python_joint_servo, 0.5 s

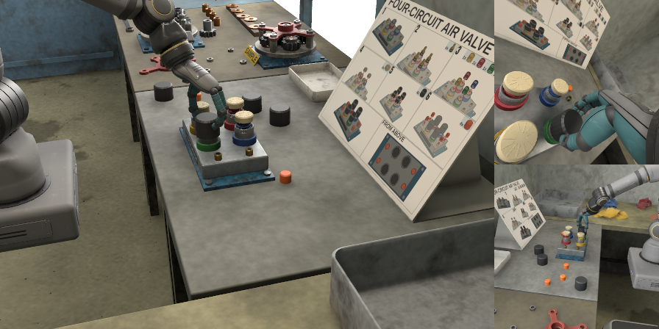R joints 26 -3 33 122 -41 47 84, 440 -36 99, -1 1 -100, 61 -79 -2, 39, tips 12 13 104, 21 65 105, 6 64 105. Torso joints 510. Base. Camera 253 -1029 562, 22 84 -49, 96 -27 -2
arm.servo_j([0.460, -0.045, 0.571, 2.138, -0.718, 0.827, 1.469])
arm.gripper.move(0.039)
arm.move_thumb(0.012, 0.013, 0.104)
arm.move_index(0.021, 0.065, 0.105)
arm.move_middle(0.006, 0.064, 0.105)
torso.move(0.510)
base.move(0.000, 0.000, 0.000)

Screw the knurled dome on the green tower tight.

arm.servo_j([0.275, 0.442, 0.523, 1.586, -0.633, 1.689, 2.496])
arm.gripper.move(0.023)
arm.move_thumb(0.017, 0.032, 0.101)
arm.move_index(0.019, 0.053, 0.103)
arm.move_middle(0.005, 0.052, 0.103)
